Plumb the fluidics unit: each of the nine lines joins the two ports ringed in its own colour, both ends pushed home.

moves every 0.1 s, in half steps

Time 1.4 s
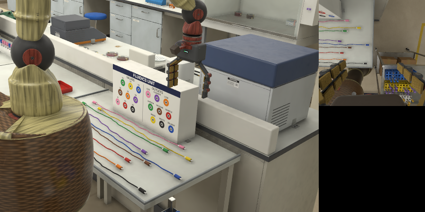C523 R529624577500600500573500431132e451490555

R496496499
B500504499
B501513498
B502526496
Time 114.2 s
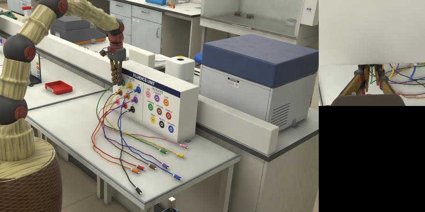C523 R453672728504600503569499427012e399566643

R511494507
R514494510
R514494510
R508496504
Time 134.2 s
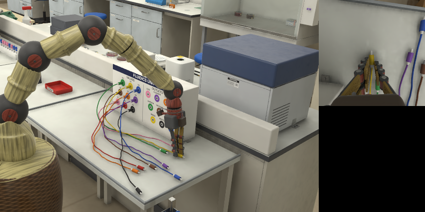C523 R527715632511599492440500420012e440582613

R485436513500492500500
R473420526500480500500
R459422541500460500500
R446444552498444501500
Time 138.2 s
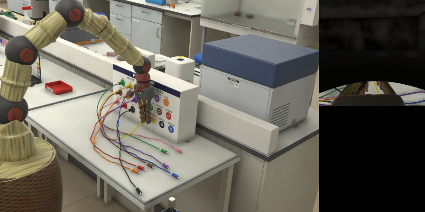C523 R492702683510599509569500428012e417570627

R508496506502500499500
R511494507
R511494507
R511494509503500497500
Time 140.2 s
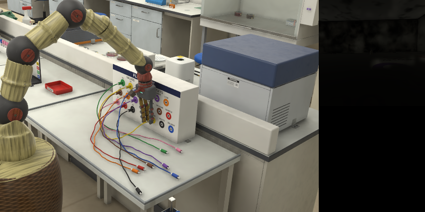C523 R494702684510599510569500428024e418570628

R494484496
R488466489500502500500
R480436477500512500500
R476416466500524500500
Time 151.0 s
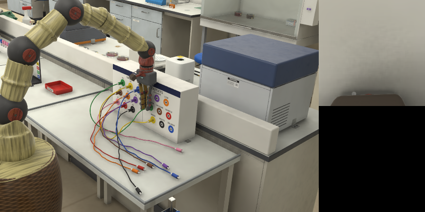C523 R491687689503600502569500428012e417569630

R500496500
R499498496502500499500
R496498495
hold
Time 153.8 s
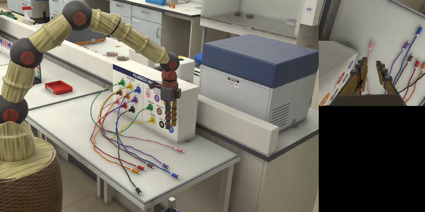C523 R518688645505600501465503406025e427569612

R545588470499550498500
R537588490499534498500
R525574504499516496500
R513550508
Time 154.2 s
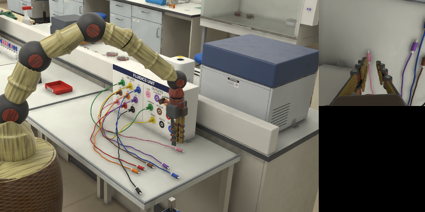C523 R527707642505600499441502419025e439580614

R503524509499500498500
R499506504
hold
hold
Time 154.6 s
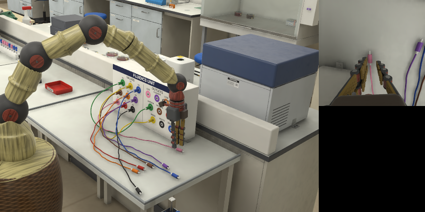C523 R527709643506600499441503419025e440582615

hold
hold
hold
R496496501
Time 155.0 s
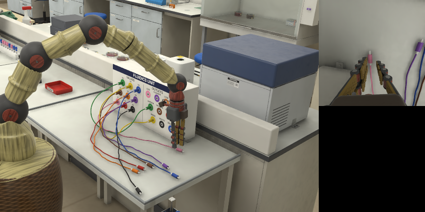C523 R527709643506600499441503419025e440582615

R494494502
hold
hold
R498498501
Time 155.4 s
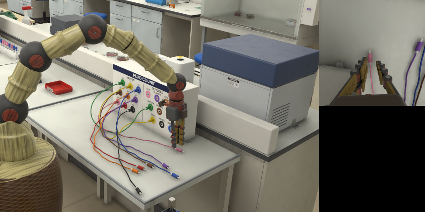C523 R527709643506600499441503419025e440581615

hold
R501504502502500499500
R503512503501500497500
R503520501
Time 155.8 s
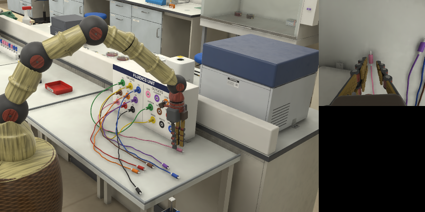C523 R527711643506600500441503419025e441582615

R501518502
R498514501
R498512501
R496510499
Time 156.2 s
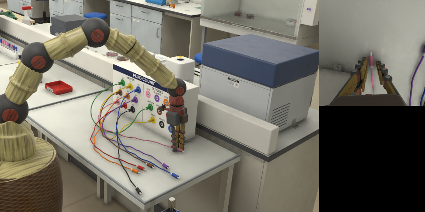C523 R528715644507600500441504419025e442584616

R496506499
R496504499500500500475
hold
hold
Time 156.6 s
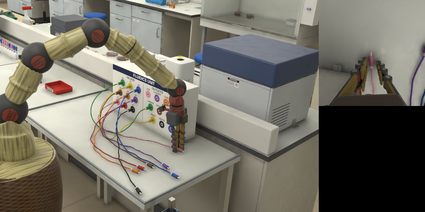C523 R528715644507600500441504419025e443585616

hold
hold
R499504503
hold
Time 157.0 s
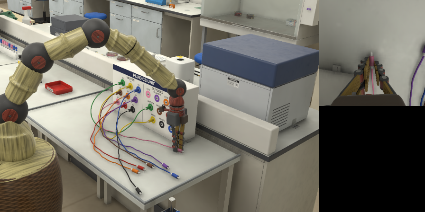C523 R528715643506600499441503419013e443585616

hold
hold
hold
hold
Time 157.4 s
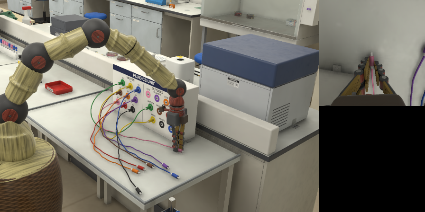C523 R528715643506600499441503419012e443585616

hold
hold
hold
hold
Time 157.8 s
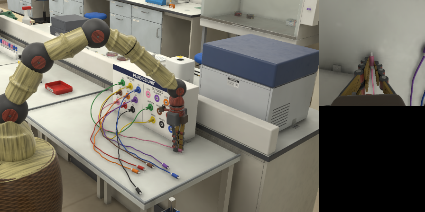C523 R528715643506600500441503419012e443585616

hold
R488492496
R478478491
R460454482500496500500
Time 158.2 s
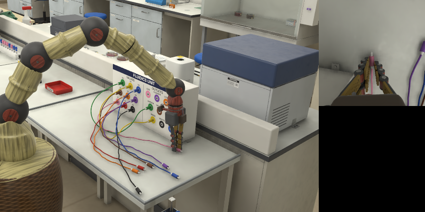C523 R525714642507600500442504419012e441583615

R447430475500490500500
R440420472500478500500
R439420470499464503500
R440422472497454503500
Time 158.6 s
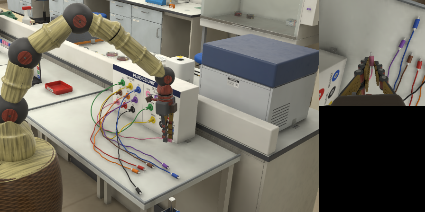C523 R514698636507600501458504409012e428571610

R439422474497450503500
R434422480498448501500
R431424489498446501500
R427430508496446501500
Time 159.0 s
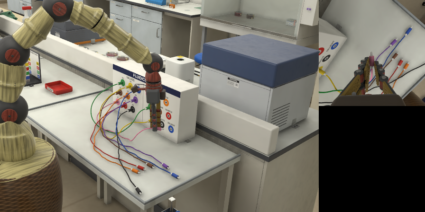C523 R502685633507600502488503401012e413560605

R425438529497448503500
R426452550497448503500
R429464564499448503500
R432474575498448501500
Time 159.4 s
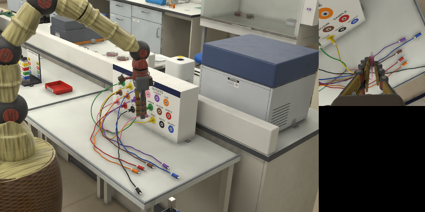C523 R487676641506600502525501403012e400555604

R438478580500448500500
R439482582500446500500
R443484582501450502500
R453486587501460502500
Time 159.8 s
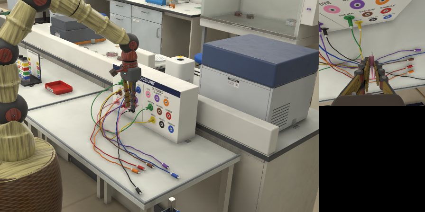C523 R474672659505600503560500420012e393553607

R468488593501470502500
R494492597
R517496595
R541502585
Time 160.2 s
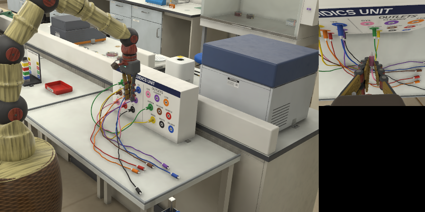C523 R474671679504600503568500427012e397555616

R553504571502500499500
R547502547
R532500527
R516498509
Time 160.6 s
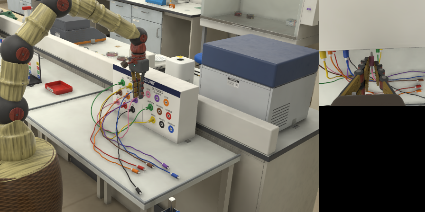C523 R482672689504600503568500427012e406560624

hold
hold
R499498498
hold
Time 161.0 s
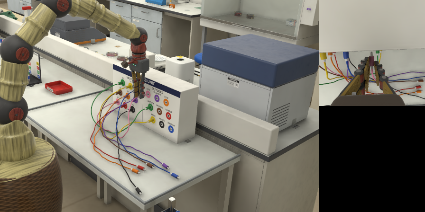C523 R482672689504600504568500427012e406561624

hold
hold
R501498496
hold
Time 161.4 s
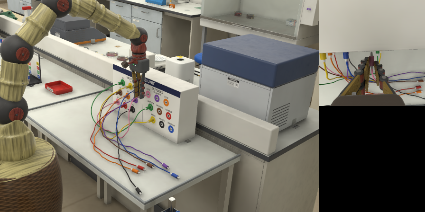C523 R482672689504600504568500427012e406561624

R501498496
hold
hold
R502496499500498500500
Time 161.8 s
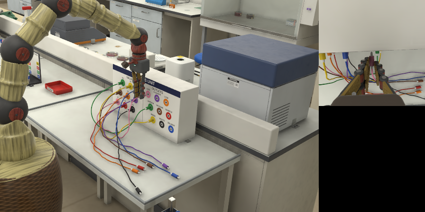C523 R483673689504600504568500427012e407561624

R505494503
R508494504
R508496506
R508496506
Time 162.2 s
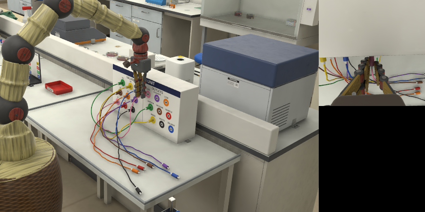C523 R484672690504600503569500427012e408561625

R508496504
R506496504
R506496504
R508496506
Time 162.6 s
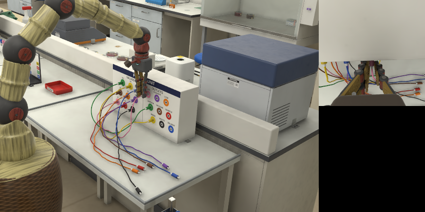C523 R485672691504600503569500427012e409562626

R510496505
R510494505
R510494505503500497500
R513494506
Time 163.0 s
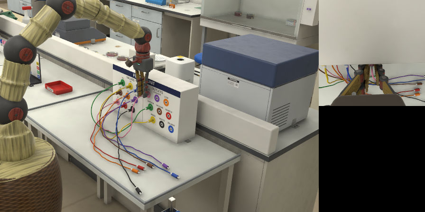C523 R486672692503600503569500428012e410563627

R513494508
R513494508
R508496504501500497500
R501496497
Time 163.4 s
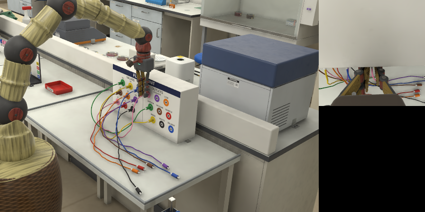C523 R487672693504600503569500428012e411564628

R499496496500500500500
R498496494
hold
hold
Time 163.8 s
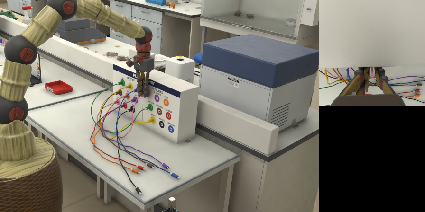C523 R487672693504600503569500428012e410563627

hold
R498496494500500500513
hold
hold
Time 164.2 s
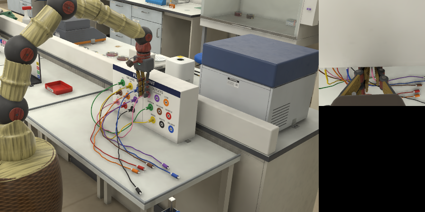C523 R487672693504600503569500428013e410563627

hold
hold
hold
R499494498
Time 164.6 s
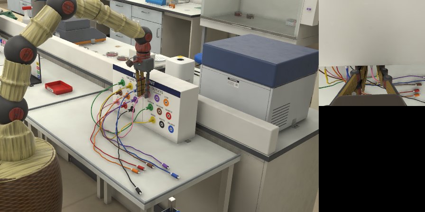C523 R487672692504600503569500428025e410563627

R496480495
R494460481500502500500
R490442451502506499500
R490446419502514499500
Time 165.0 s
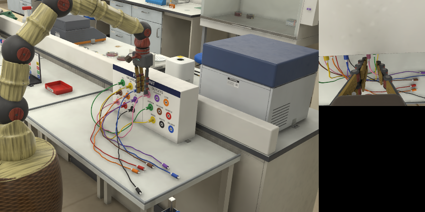C523 R486664686504600504567500426025e407560623

R490476387502530499500
R495512371499546498500
R500534367499558498500
R501540369501562497500
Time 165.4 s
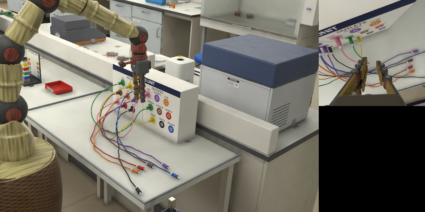C523 R485667661507600503539500408025e399555611

R498542368501564497500
R496540368499564496500
R496540368499564496500
R496540368499562496500
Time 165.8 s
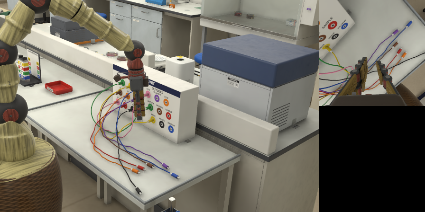C523 R485676634510600501495501400025e395553602

R496542368497562497500
R498542368497564497500
R496542368497564497500
R496540368497564497500
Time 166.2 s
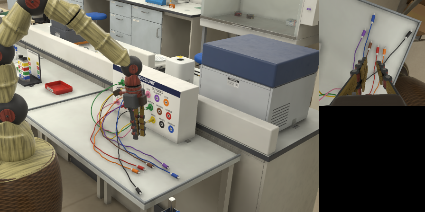C523 R485685608510599496452501412025e395554596

R496540368495562497500
R499542370495560497533
R497548370495552497500
R496556381497540499500
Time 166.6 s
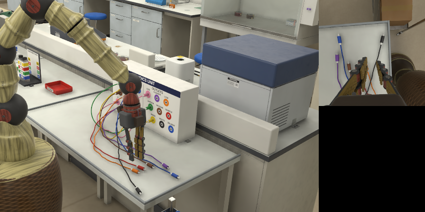C523 R484695581509599491422501437025e400556591

R497568402497522499500
R496572430
R498558463
R497536486
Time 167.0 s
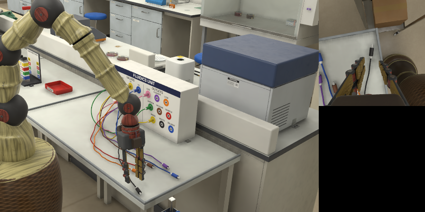C523 R484708569508599490418501442044e409562585

R499514498497500499500
hold
hold
hold
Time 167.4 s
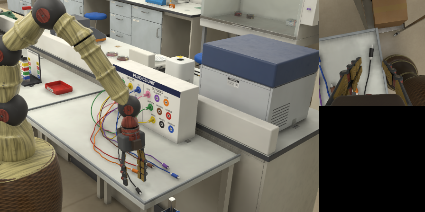C523 R484709569508599489418500443058e410562585

hold
hold
R496496501
hold
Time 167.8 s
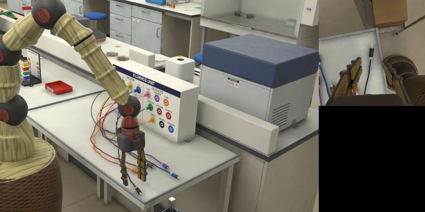C523 R484709569508599489418500443058e410563585

R496496501
hold
hold
R498498501500500500467
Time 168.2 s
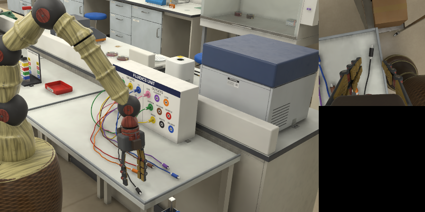C523 R484709569508599489418500442058e410562585

R500498500500504500500
R503500497500508500500
R506500494500510500500
R508502493499510498500
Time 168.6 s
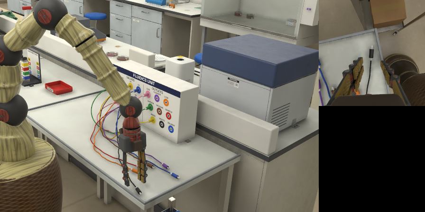C523 R485710568507599489415500447045e411563585

R509500495499512498500
R507500496500512500500
R507500496500510500500
R506500494498510501500
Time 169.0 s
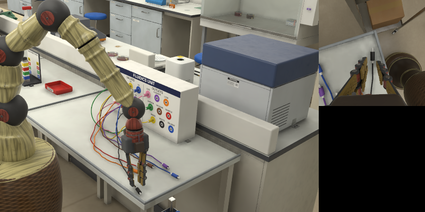C523 R488711567506599488411500454025e414564584

R504502494
R501506497499504498500
R498508501
R496508501
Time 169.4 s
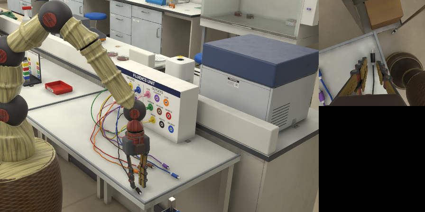C523 R488712567506599487410500456025e415565584

R498506501
R497506499
R499504498
R499504496
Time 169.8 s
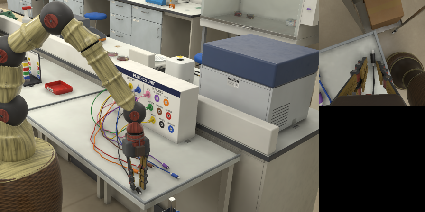C523 R488714567507599487410500456025e416566584

R500504494
R500504494
R498496501
R496496501
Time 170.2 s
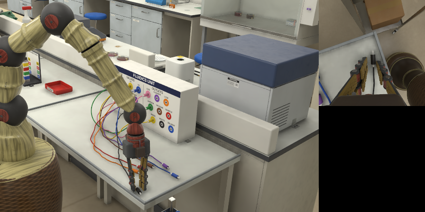C523 R489715566507599487410500456025e417567583

hold
hold
hold
hold
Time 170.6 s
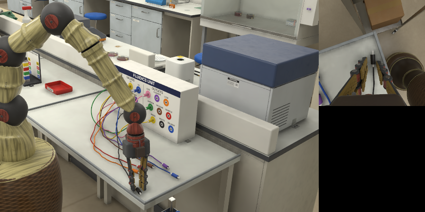C523 R489715566507599487410500456025e417567584

R498498501500500500475
R498500501
hold
hold
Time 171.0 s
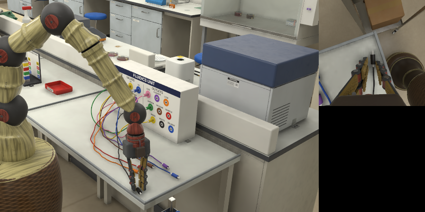C523 R489715566507599487410500456018e417567584

R496500499
hold
hold
hold
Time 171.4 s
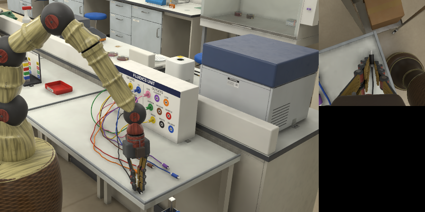C523 R489715566507599487410500456012e417567584

hold
hold
hold
hold
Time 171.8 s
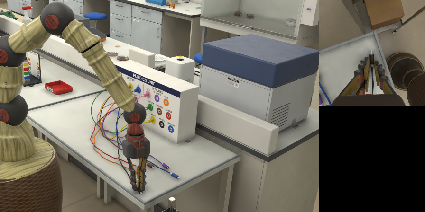C523 R489715566507599487410500456012e417567584

R496484501
R496466506500498500500
R498438520500494500500
R497420537500488500500
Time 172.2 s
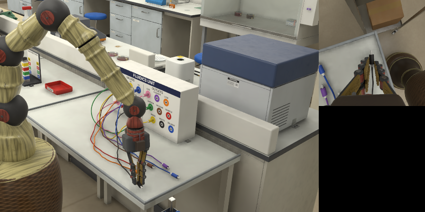C523 R488707569507599487411500454012e413564585

R501422559500474500500
R501438580501458502500
R504466595501446502500
R507484603503438501500
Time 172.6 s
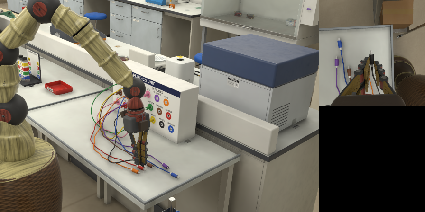C523 R489697585510599489429499429012e405559590

R508498605503436501500
R508502607502434499500
R506506608502434499500
R506506608502434499500
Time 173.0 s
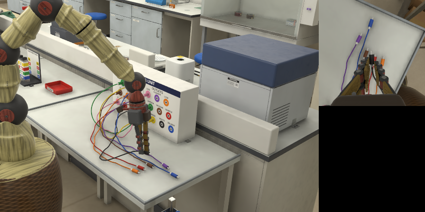C523 R490698607513599495468499405012e405559596

R506506608502436499500
R506504608503436501500
R506506608503434501500
R506506608503434501500
